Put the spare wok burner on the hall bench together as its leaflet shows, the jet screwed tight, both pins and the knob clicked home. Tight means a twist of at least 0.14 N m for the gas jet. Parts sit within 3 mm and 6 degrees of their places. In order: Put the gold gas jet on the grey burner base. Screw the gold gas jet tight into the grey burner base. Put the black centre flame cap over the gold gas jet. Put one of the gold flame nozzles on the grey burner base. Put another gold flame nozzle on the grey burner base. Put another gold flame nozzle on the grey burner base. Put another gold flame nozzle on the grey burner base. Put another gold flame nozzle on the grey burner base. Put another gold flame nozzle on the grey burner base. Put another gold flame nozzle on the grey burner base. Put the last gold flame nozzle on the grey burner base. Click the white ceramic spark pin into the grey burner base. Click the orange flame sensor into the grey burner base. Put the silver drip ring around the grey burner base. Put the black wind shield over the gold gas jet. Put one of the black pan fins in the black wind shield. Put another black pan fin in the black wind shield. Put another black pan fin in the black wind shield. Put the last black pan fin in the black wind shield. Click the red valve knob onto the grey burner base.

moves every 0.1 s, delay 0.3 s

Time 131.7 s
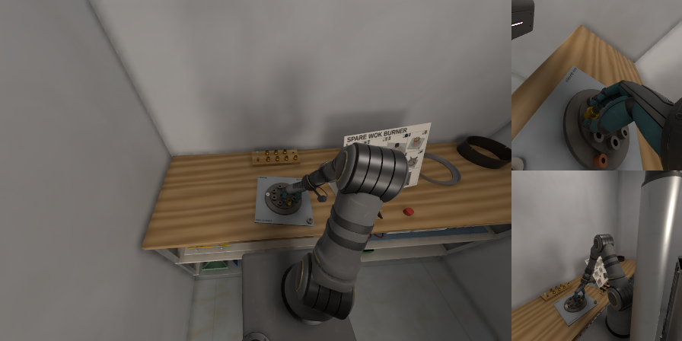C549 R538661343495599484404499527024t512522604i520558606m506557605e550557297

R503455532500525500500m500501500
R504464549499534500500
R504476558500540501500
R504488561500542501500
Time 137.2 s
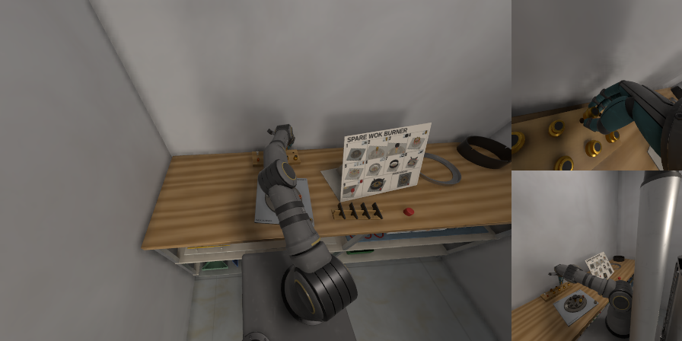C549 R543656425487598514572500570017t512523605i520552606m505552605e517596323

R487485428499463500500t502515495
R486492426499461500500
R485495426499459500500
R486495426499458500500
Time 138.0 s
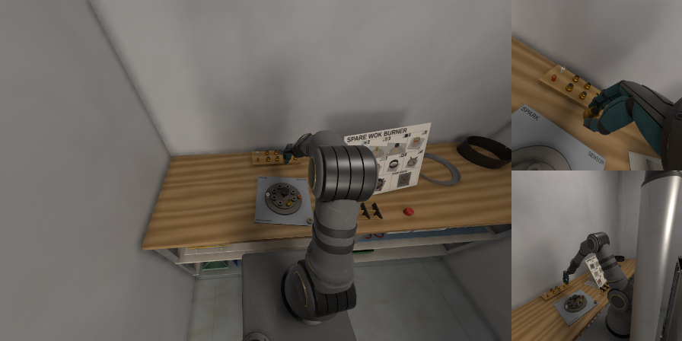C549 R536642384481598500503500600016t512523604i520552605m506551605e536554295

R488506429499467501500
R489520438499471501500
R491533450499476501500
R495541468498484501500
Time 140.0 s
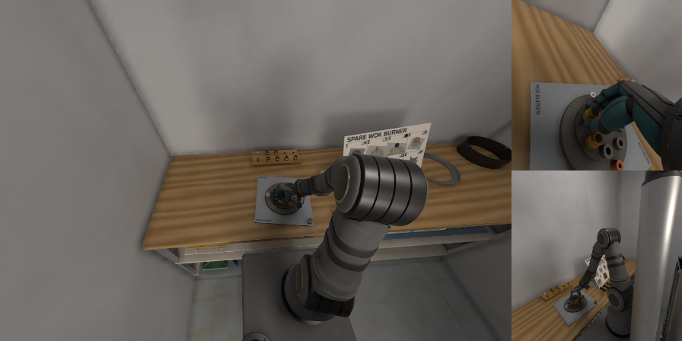C549 R529658344485598489438499578017t512522605i520551605m505551605e543550284

hold
hold
hold
hold
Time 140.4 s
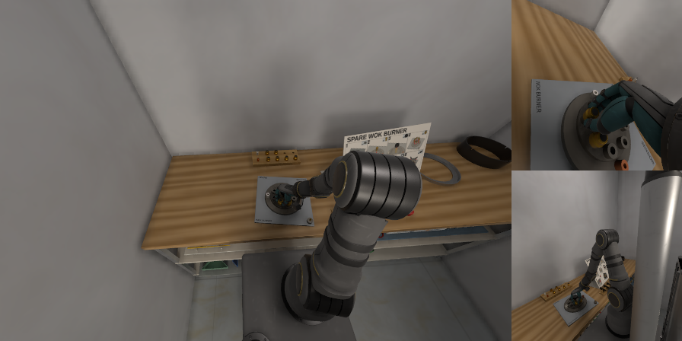C549 R529661344485598489438499578017t512522605i520551605m505551605e544551287

Rt501506498i500497499m500498499
Rt500499500i500499500m500499500
Ri500501500m500501500
Rt500499500i500502500m500502500
Rt500498500i500503500m500503500
Rt500497500i500503500m500503500
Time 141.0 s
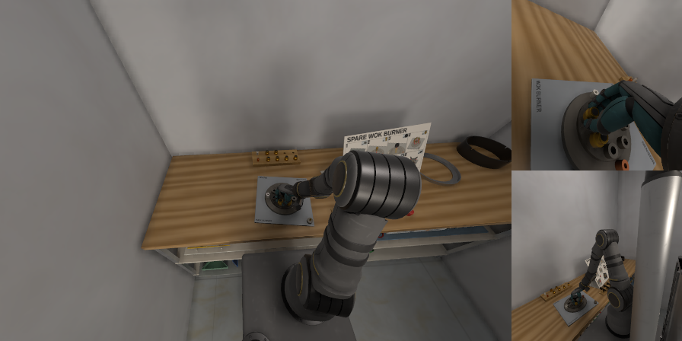C549 R529661344485598489438499578018t512522604i520552605m505552605e544551287

Ri500503500m500503500
R501500501t501501500i500503500m500503500
hold
hold
hold
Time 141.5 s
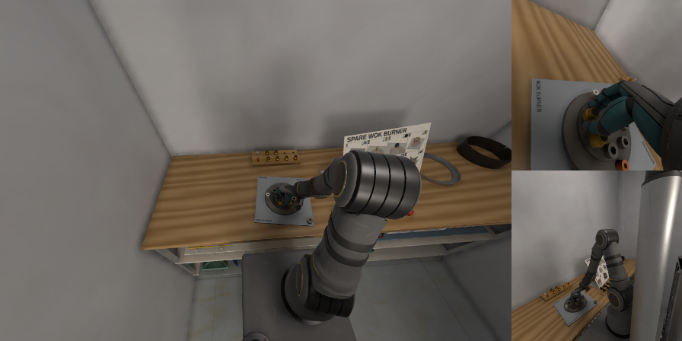C549 R529661344485598489438499578025t511518605i520556605m505556605e544551287

hold
R500491501500502500500
R500477502500506500500
R499466513500513500500
R496463531500520500500
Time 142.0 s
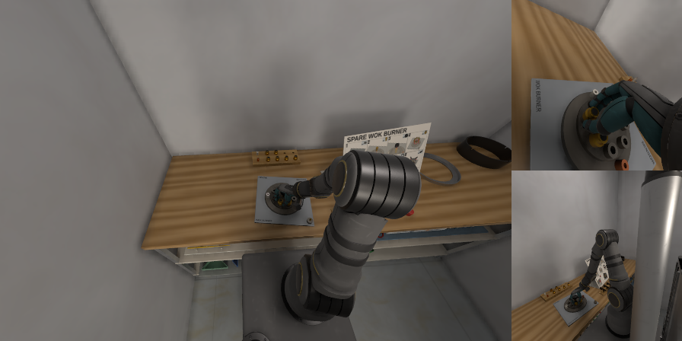C549 R529661344485598489438499578025t512520605i520558605m505558605e544551287

R494470551500527500500
R492480564500532500500
R491490570500536500500
R491496572500539500500
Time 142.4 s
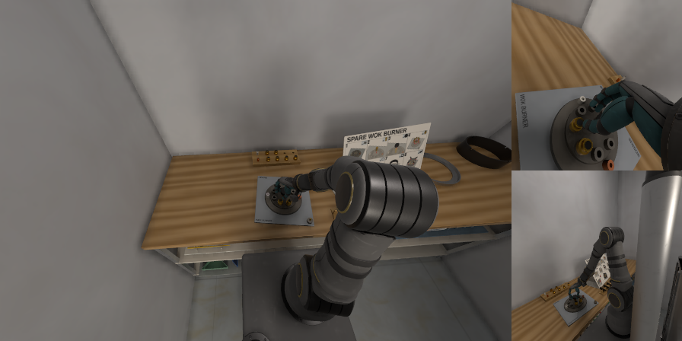C549 R528651350484598491451500587025t512520605i520558605m505558605e542549280

R491499572500540500500
R491500572501541500500e446523538
R490500573502541500500e423535536
R490498573502541499500
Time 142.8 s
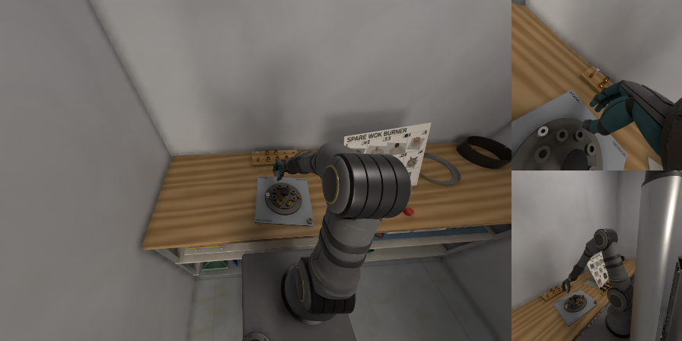C549 R526648371482598496488501599025t512520605i520558605m505558605e540551286

R490496574503540498500
R489495574503538498500
R487501572503535498500
R488513567502531498500
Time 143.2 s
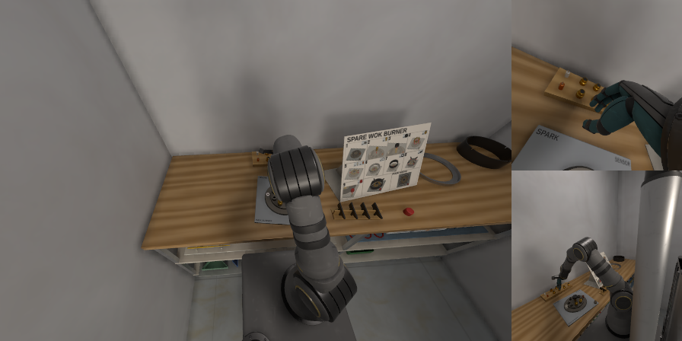C549 R523649394481598504533503594025t512520605i520558605m505558605e520560299

R490527553501526498500
R494536534500519499500
R497535516500512500500
R500523506
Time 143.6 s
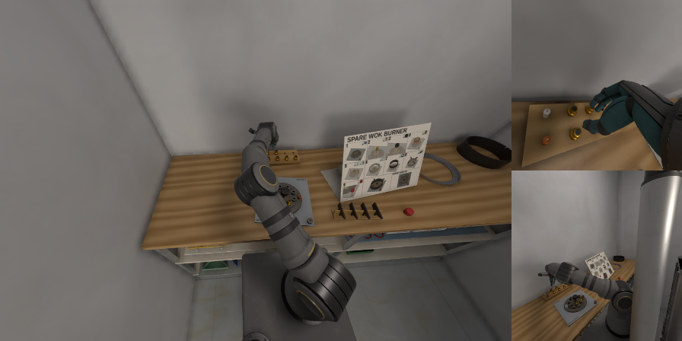C549 R520648418485598512566501575025t512520605i520558605m505558605e503586312

hold
hold
hold
hold
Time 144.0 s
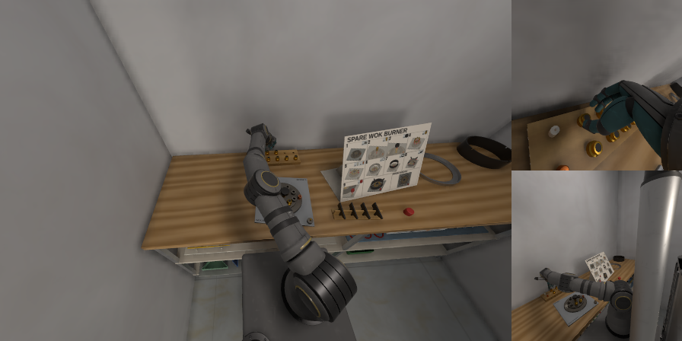C549 R518658424487598514576500565025t512520605i520558605m505558605e507603320

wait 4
R501502499t501499500i500502500m500502500
R501505499
R501515499
R501523500t500499500
R501521500
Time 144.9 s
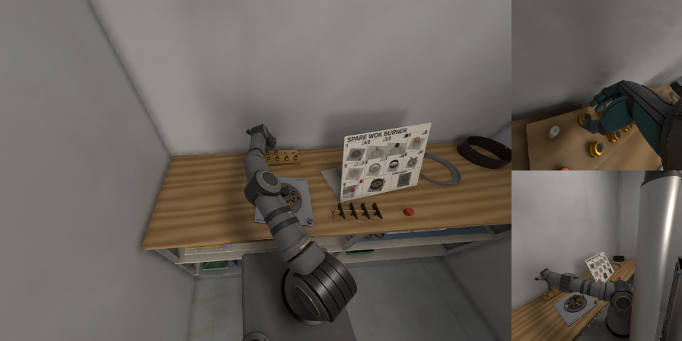C549 R518659424487598514576500565026t512520605i520558605m505558605e507603320

R501513500
hold
hold
Rt500503500i500497500m500498500
